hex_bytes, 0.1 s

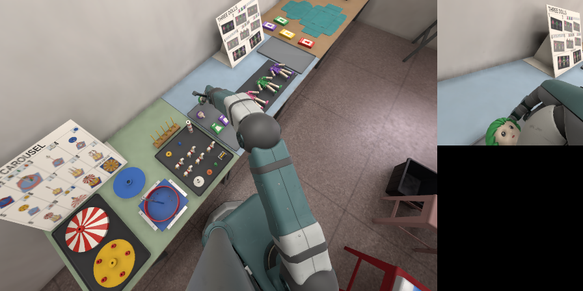R -88 697 594, -47 88 11, 24 1 97, 26, tips 15 18 124, 15 73 125, 7 44 63. Base. Head 53 66. Camera 1601, 0 91 41, 100 0 0

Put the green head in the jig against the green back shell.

8017FA800800800800E348008008008008008008008008008A9800804800800
